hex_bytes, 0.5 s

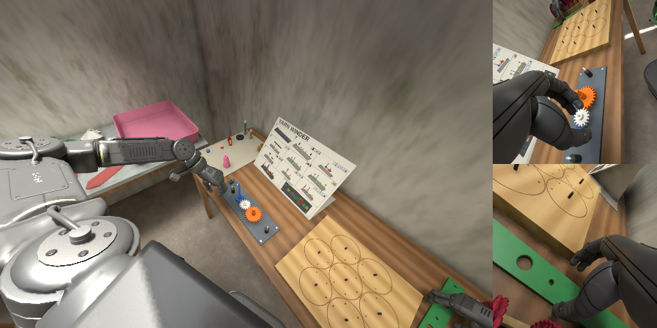R 595 668 22, 0 100 0, -53 0 85, 54, tips 13 6 105, 20 72 106, 5 73 105, -8 34 55, -18 33 50. L -117 519 357, 0 100 0, -96 0 27, 26, tips 12 -20 104, 20 -58 105, 6 -59 106, -9 -34 56, -18 -33 50. Base. Camera 699, 0 72 70, 100 0 0

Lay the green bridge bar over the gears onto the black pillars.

8027FD83E800800800542800800800800800800800800800800800800800800800800800800800800800ACE800800800800800800800800800800800800800800800800800800
